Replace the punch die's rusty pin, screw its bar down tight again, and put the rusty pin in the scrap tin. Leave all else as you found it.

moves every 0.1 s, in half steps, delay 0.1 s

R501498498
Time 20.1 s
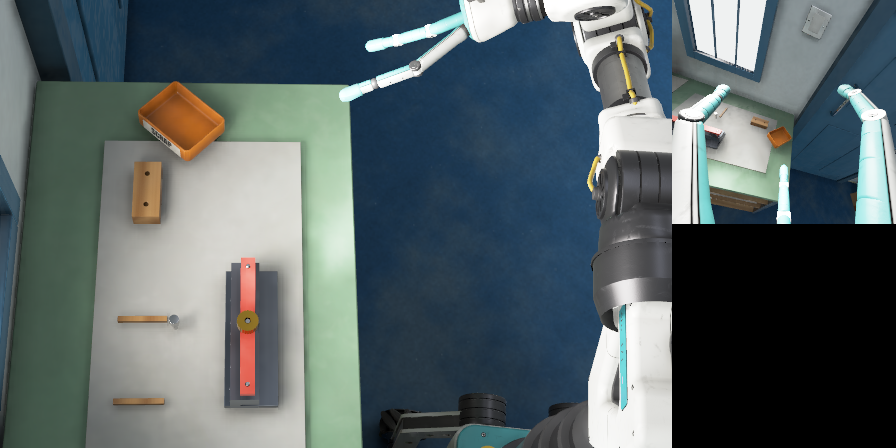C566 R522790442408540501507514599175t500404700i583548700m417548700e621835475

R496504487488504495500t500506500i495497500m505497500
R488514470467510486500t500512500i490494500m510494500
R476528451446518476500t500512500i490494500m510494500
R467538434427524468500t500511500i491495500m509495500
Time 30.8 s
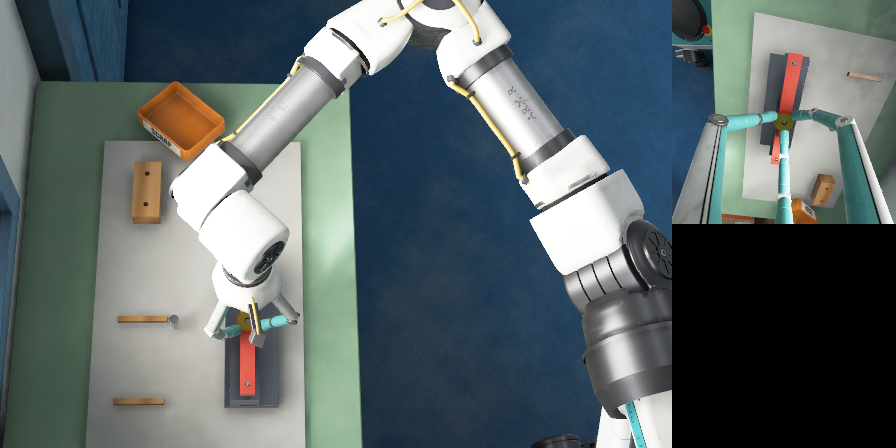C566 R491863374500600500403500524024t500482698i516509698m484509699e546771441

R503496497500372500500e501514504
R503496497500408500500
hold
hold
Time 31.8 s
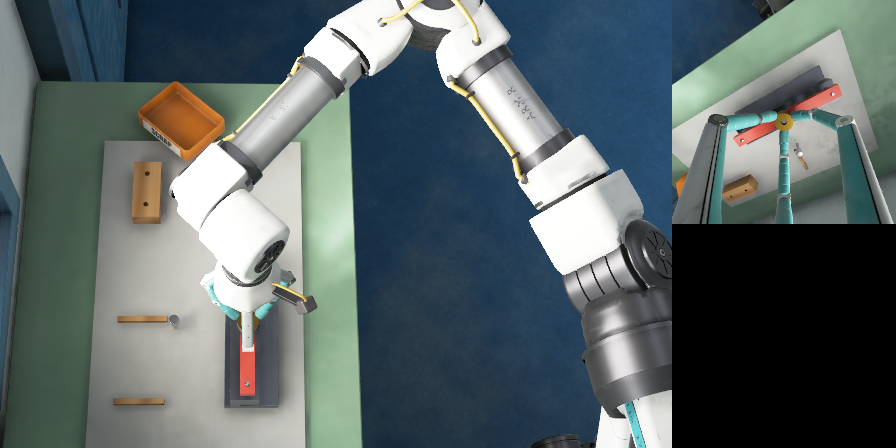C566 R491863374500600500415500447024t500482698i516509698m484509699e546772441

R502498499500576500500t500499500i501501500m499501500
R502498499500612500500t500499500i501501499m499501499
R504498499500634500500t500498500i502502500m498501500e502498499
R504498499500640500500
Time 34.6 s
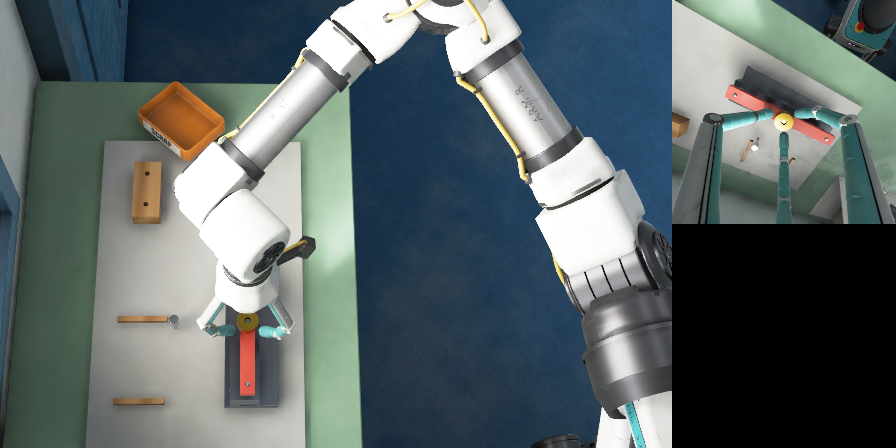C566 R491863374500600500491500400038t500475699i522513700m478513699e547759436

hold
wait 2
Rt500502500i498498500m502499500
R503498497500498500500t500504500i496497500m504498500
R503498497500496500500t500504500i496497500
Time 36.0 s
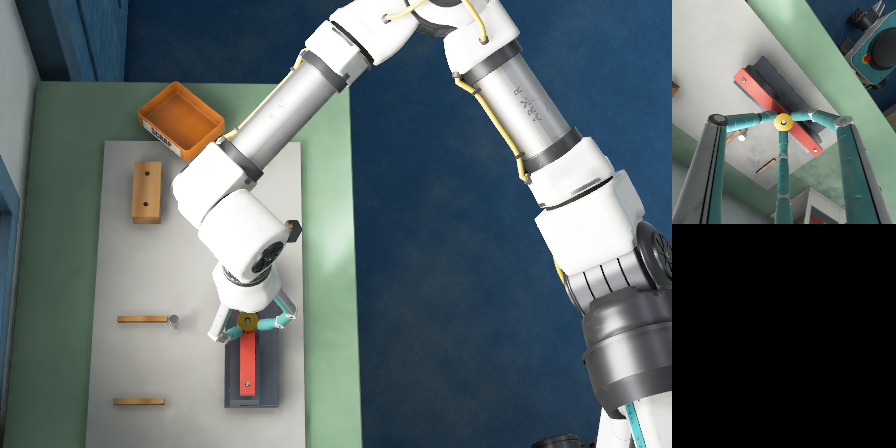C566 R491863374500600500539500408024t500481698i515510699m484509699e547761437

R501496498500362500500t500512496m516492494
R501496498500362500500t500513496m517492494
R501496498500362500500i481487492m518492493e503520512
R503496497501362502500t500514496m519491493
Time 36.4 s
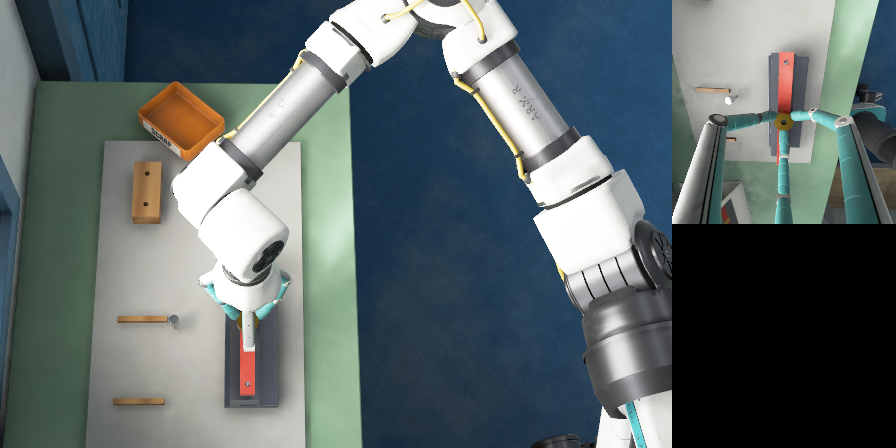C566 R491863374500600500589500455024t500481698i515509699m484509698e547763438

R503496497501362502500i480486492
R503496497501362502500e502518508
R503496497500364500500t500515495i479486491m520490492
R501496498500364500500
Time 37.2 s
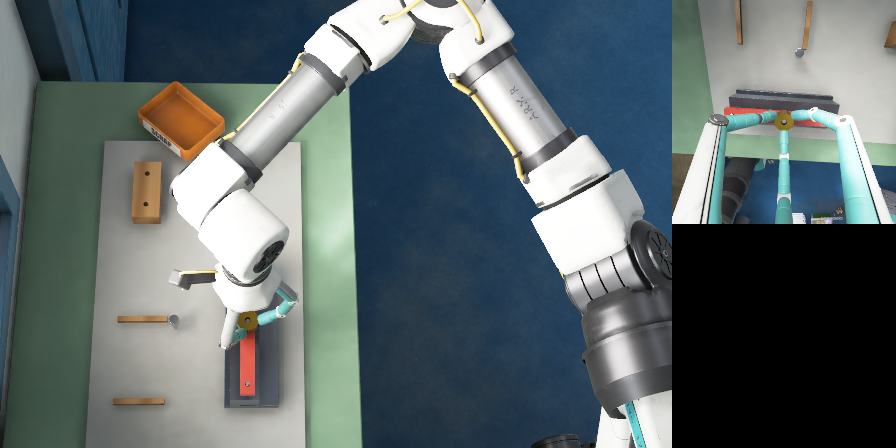C566 R491863374500600500543500590024t500482698i516509699m485509698e546768440

R503496497500362500500
R503496497500362500500
R501496498500362500500
R503496497500362500500e502516506
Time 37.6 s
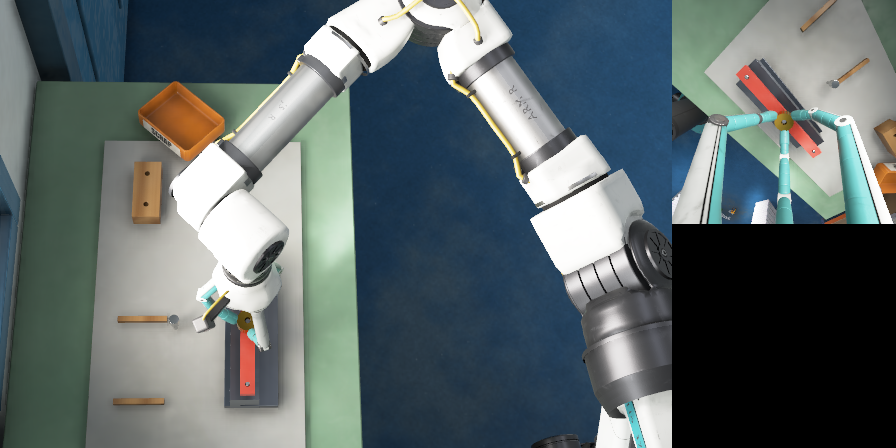C566 R491863374500600500464500593023t500482698i516509699m485510698e546769440

R504496499500362500500
R503496497500364500500
R503496497500364500500e501512504
R503496497500362500500
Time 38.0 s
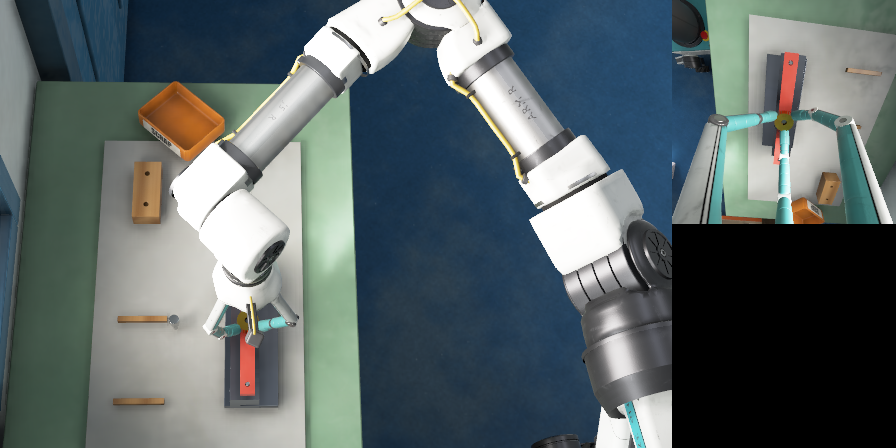C566 R491863374500600500405500530023t500482698i516509699m485510698e546771441

R501496498500370500500
R501496498500406500500e501512504
Rt500513496i481486492m519491493
Rt500511497i483488493m516493494
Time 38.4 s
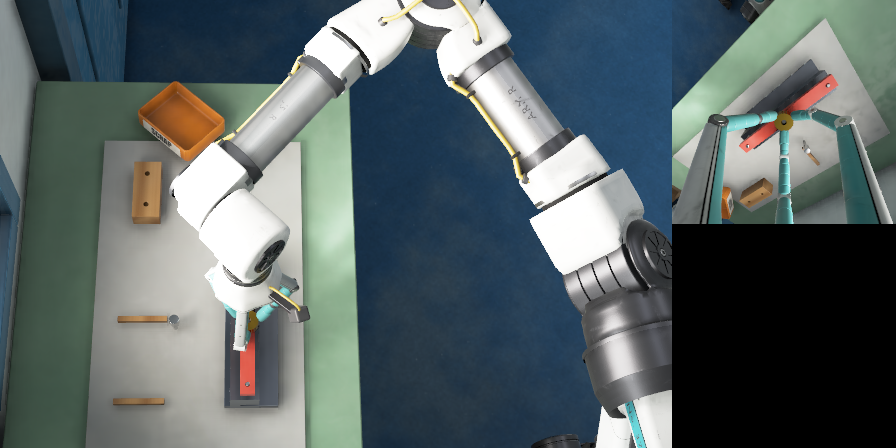C566 R491863374500600500409500458023t500482698i515509699m484509698e546772441

Rt500512497i482487493m517492494
Rt500512496
R504496499t500513496
R504496499500502500500t500507498i491494497m509496497
R504496499500506500500t500500501i500501500m500500501
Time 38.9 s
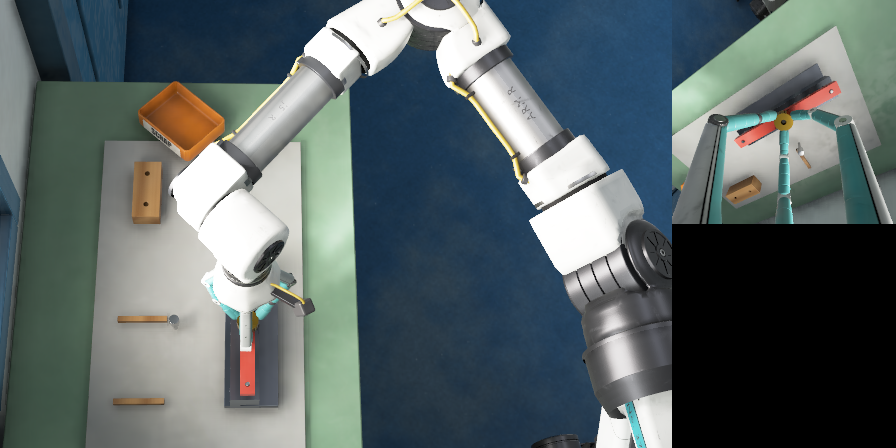C566 R491863374500600500413500451024t500481699i516509699m484509698e546772441

R503496497500532500500t500499500i501500500m499500500
R503496497500574500500t500498500i501500500m499500500
R501498498500612500500t500498499i501501499m499500499e502498501
R502498499500632500500t500497500i502502500m498501500
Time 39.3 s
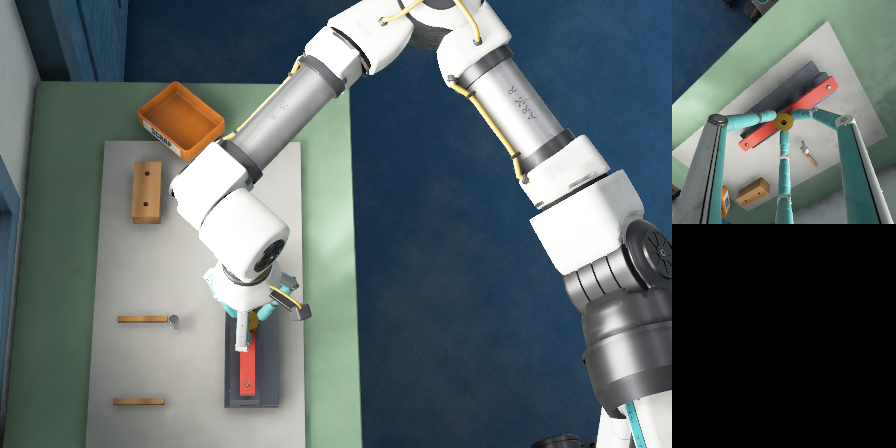C566 R491862374500600500408500460028t500480699i517509699m483511699e547772441

R502498499500640500500m498501499
R502496499500642500500i503501500m498501500e502500501
R504498499500644500500t500499500i503501500m498501500
R504498499500644500500t500498500i502501500
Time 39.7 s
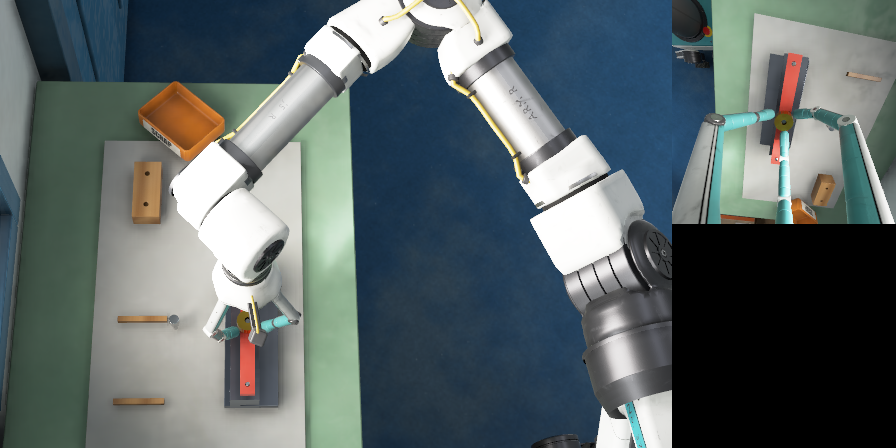C566 R491862374500600500406500534033t500477699i519511699m481512699e547770441

R504498499500644500500
R501496498500642500500m499500501e502496499
R501496498500642500500t500500501
R501498498500642500500
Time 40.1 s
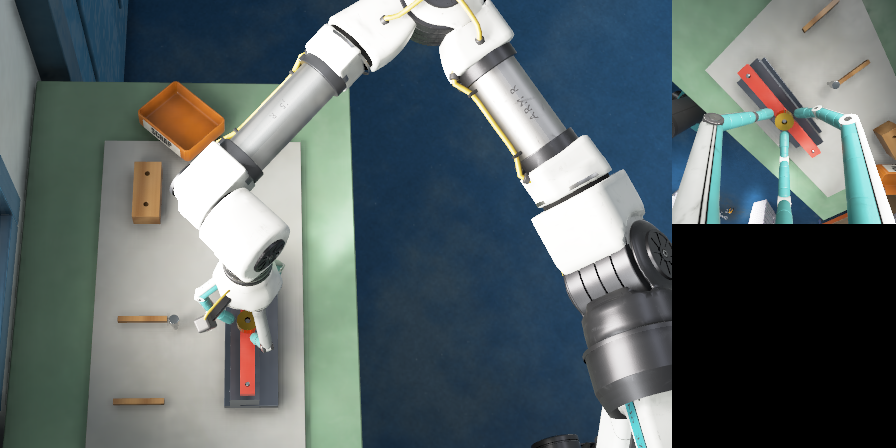C566 R492862374500600500463500593037t500475699i521512699m479512699e547769440

R502498499500644500500e502496499
R503496497500644500500
R504498499500644500500
R502498499500642500500e501492498
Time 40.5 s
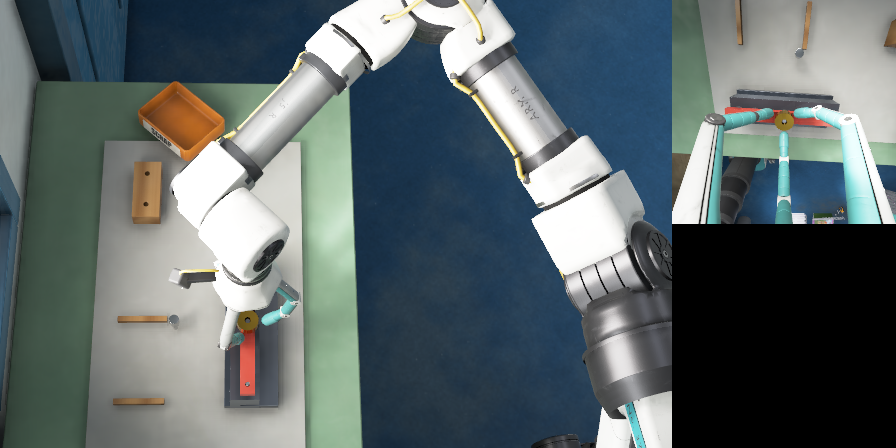C566 R491862374500600499553500585037t500475700i521512699m478512700e547767440

R501496498502642499500
R501496498502642499500e499494498
R501498498500642500500
R503498497500644500500
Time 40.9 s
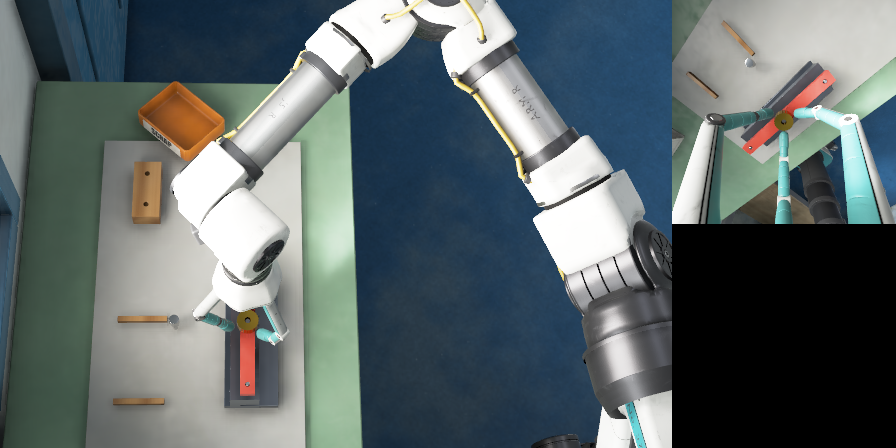C566 R491862374500600500598500518037t500475700i521512699m478512700e547765439

R504498499500644500500e501490496
R501496498500644500500
R502498499500642500500
R502496499500642500500e501490496
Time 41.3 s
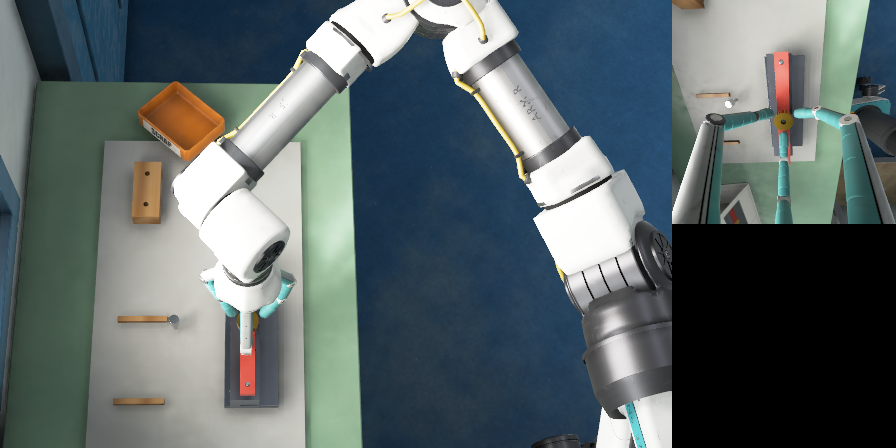C566 R491862374500600500585500448037t500475700i521512699m478512700e547763438

R503496497500642500500
R503498497500644500500
R502498499500618500500e500488494
R502498499500574500500
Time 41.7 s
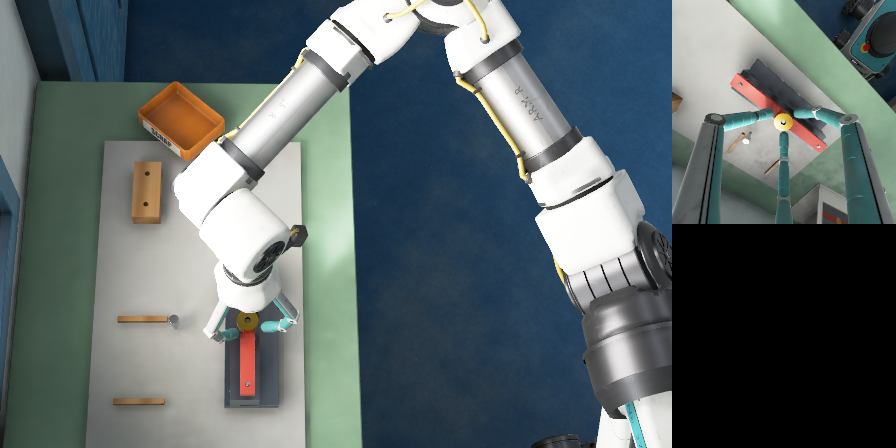C566 R491862374500600500509500400037t500475700i521512699m478512700e547759437

hold
hold
hold
hold
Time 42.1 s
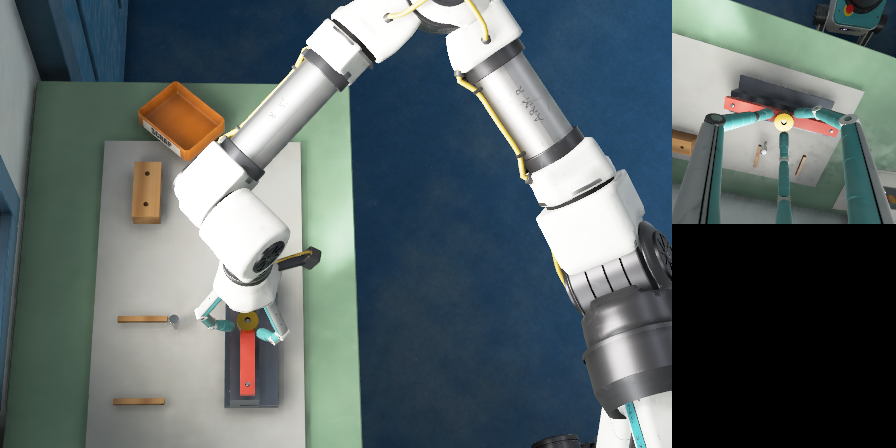C566 R491862374500600500476500403037t500475700i521512699m478512700e547758436

Rt500504500i498499501m503498500
R501496498500498500500t500506500i496498501m505497500
R501496498500496500500t500506500i496498500
R501498498500492500500t500502499m501499499
R501498498500478500500t500508497i491495497m509495497
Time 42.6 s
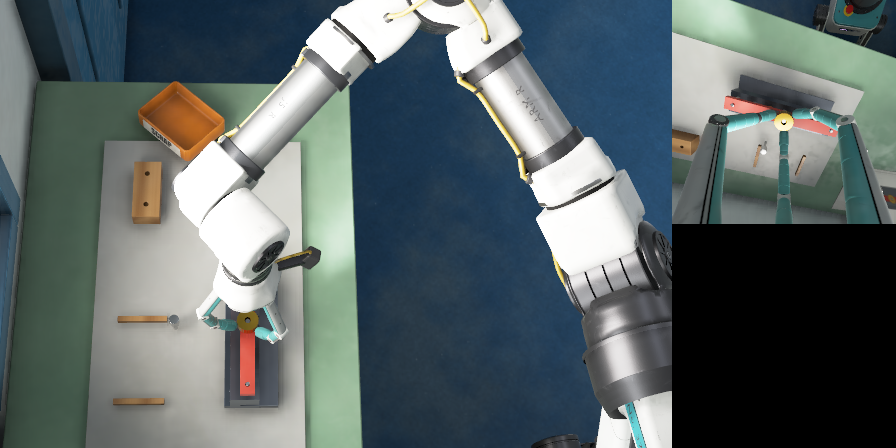C566 R491862374500600500477500403029t500480700i518510700m482510700e547758436

R501498498500458500500t500512496i486492495m514492495
R501496498500424500500t500510497i488493496m512494496e500518508
R501496498501394502500t500511497i487492495m514493496
R501496498501374502500t500513496i485490494m516492494
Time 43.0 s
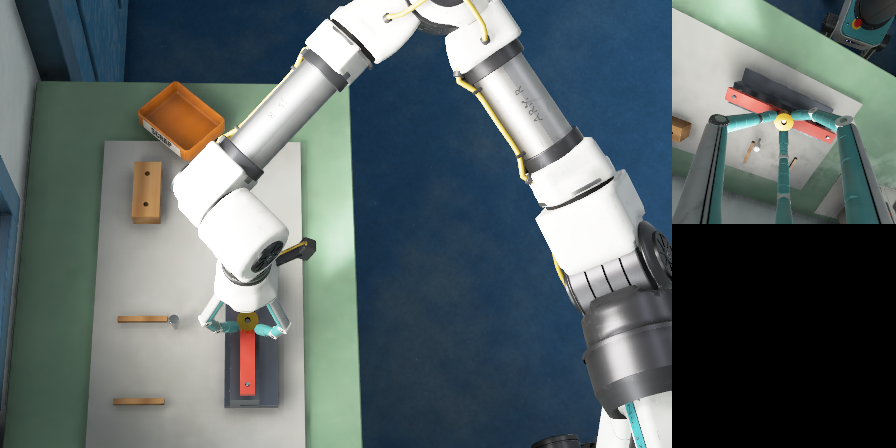C566 R491862374500600500499500400025t500481699i516510699m483509699e547759436

R501496498501364502500i484490494e501524512
R501496498500362500500t500514496i484489494m517492494
R501496498500360500500i483489493m517491494
R501496498500362500500e501522510
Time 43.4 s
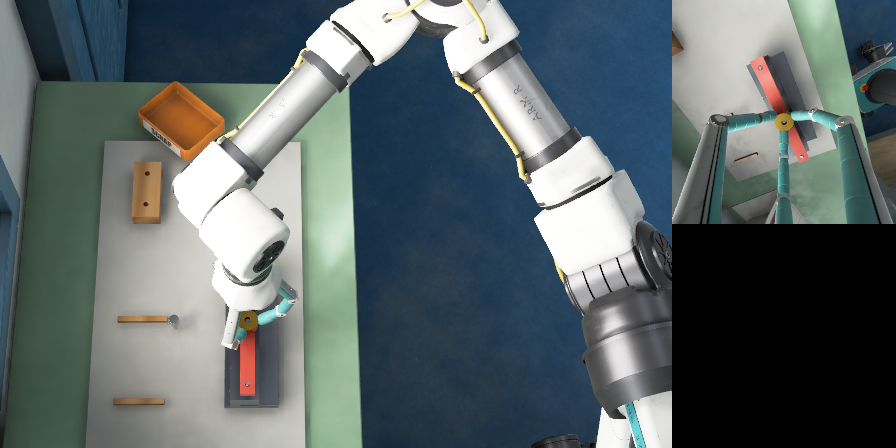C566 R491862374500600500568500427024t500482699i516510699m484509699e547762438

R503496497501360502500t500514495i482488492m518490493
R503496497501360502500
R503496497501360502500t500515495i480487492m520489492e502518508
R503496497500362500500t500516494i479486491m522488491
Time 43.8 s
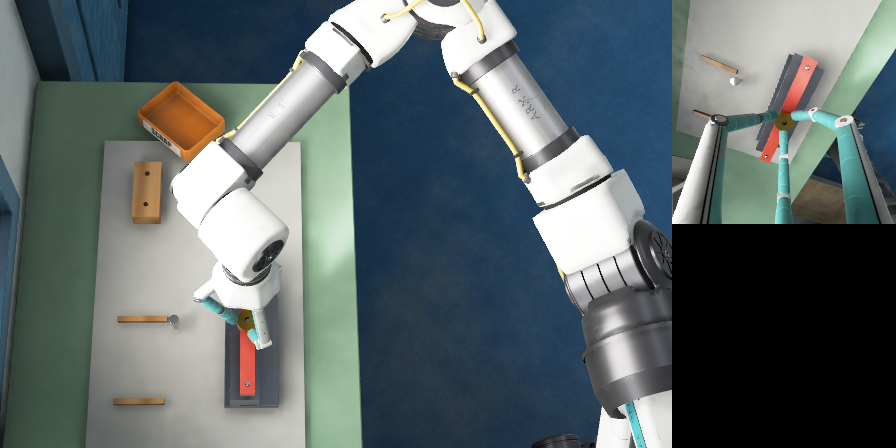C566 R491862374500600500600500499024t500482699i516510699m484509699e547765439

R501496498500362500500t500517494
R501496498500362500500i478485490m523488491e500520506
R503496497500360500500
R504496499500360500500
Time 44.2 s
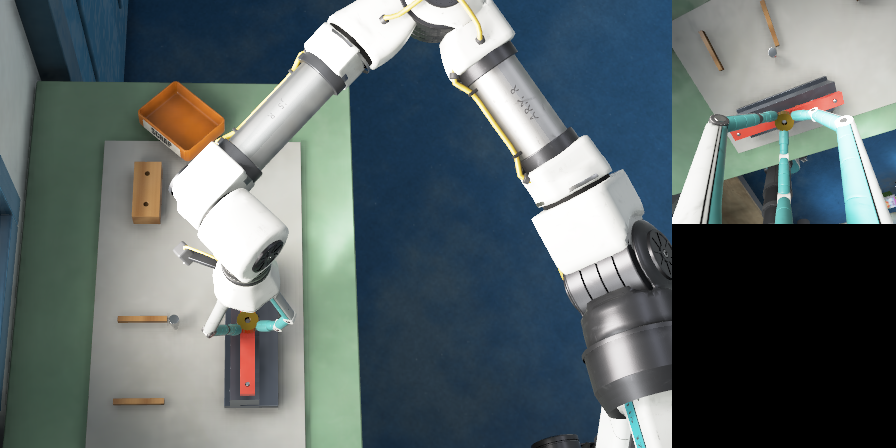C566 R491862374500600500570500572023t500483698i516510699m484509699e547766439

R502496499500360500500
R502496499500360500500e502518508
R501496498500362500500
R501496498498362501500
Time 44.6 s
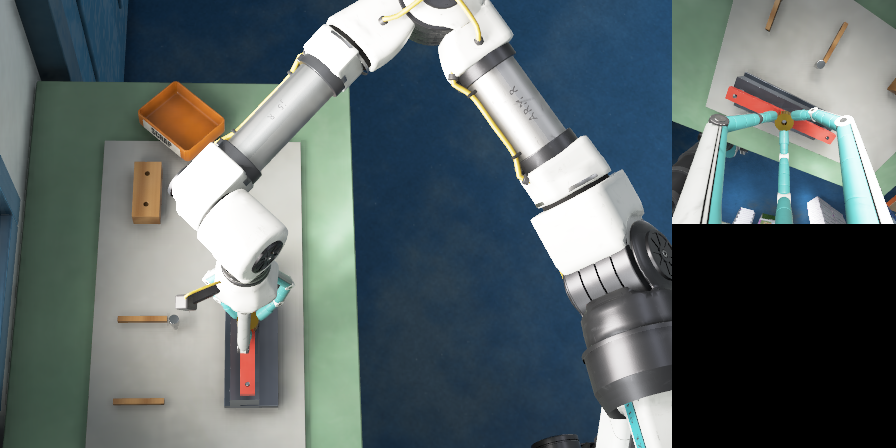C566 R491862374501600500506500600023t500482698i516509699m484509699e546768440

R501496498498362501500
R502496499500360500500e502518508
R501496498500360500500
R501496498500360500500
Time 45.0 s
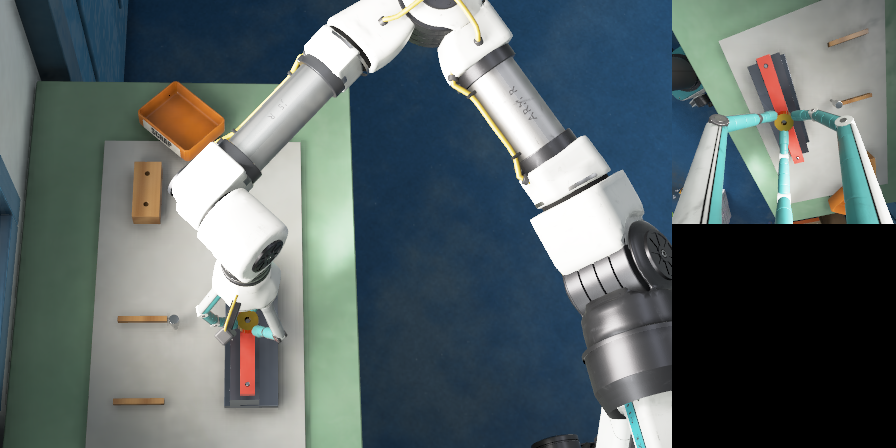C566 R491862374500600500425500566023t500482698i515509699m484509699e546770441

R501496498500360500500
R501494498500360500500
R501496498500368500500e505514509
R501496498500406500500
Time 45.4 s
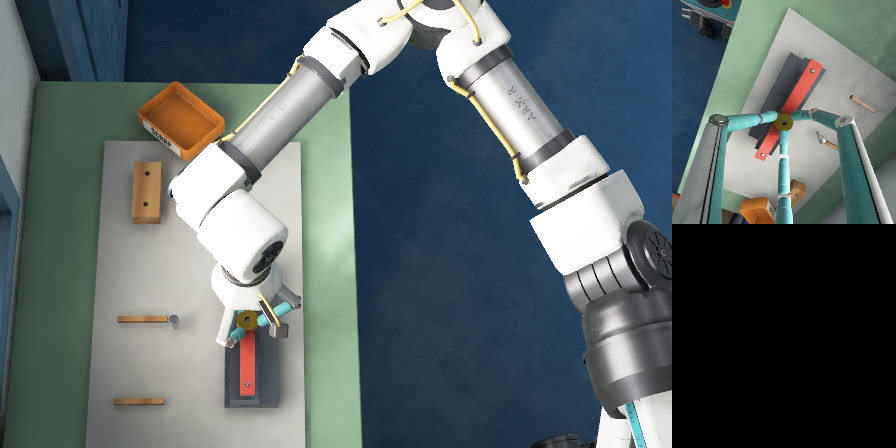C566 R491862374500600500400500490023t500482698i515509699m484509699e546771441

hold
R501496498500482500500
hold
hold
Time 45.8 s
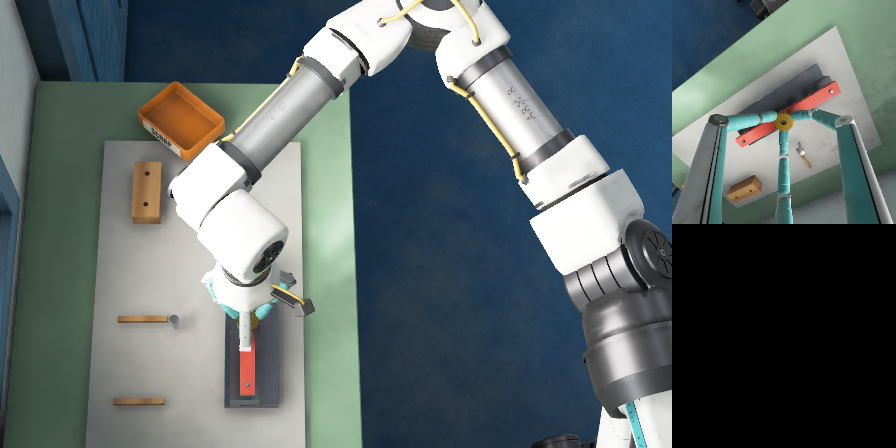C566 R491862374500600500413500451023t500482698i516509699m484509699e546772441

hold
R501496498500504500500t500509498i489493496m512494496
R501496498500516500500t500501500i500500501m500500501
R501496498500554500500t500499500i501500500m499500500
R504496499500594500500t500499500i501501500m499501500
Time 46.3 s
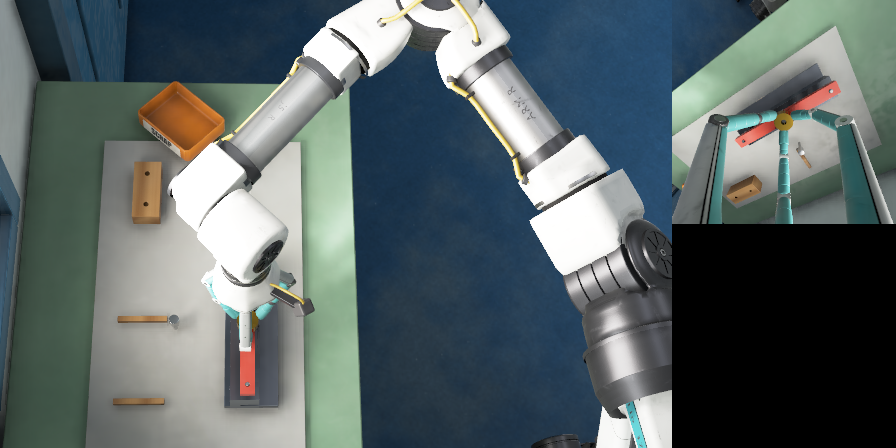C566 R491862374500600500412500452024t500481699i516509699m484509699e546772441

R504496499500626500500t500499499i501501499m498501499e505498503
R504498499500638500500t500498499i501502499
R501498498500642500500i502502500m498501500
R501498498501642502500t500498500i503502500m497501500e502500501
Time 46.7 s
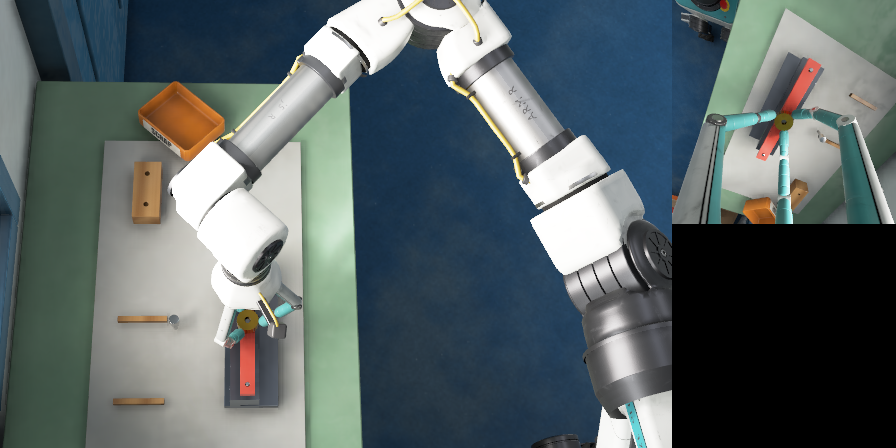C566 R491862374500600500400500504029t500479699i518510699m482510699e546771441

R501496498501642502500t500498501m497502501
R504498499500644500500t500498501
R504498499500644500500i501501501
R502498499500644500500e505496503
